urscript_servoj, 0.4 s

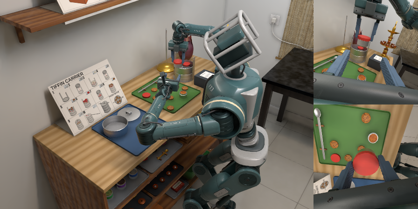R joints 133 72 -111 108 -71 105 129, 381 -361 259, 0 1 -100, -100 4 0, 53. L joints 79 21 -91 111 -53 -2 -48, 369 -186 249, 3 -100 1, -100 -3 1, 68. Torso joints 325. Base. Camera -2 1194 1050, 26 -78 -57, -95 -30 -3
servoj([2.3164, 1.2551, -1.9304, 1.8861, -1.2390, 1.8344, 2.2477]) # right
rq_move(133) # right
servoj([1.3805, 0.3666, -1.5801, 1.9288, -0.9254, -0.0288, -0.8299]) # left
rq_move(98) # left
set_torso([0.325])
set_base([0.000, 0.000, 0.0000])

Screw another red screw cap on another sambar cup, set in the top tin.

servoj([2.2651, 1.3480, -1.9676, 1.7261, -1.3783, 1.8275, 1.4383]) # right
rq_move(155) # right
servoj([1.2663, 0.5231, -1.4657, 2.0215, -0.9503, 0.0920, -0.8671]) # left
set_torso([0.328])
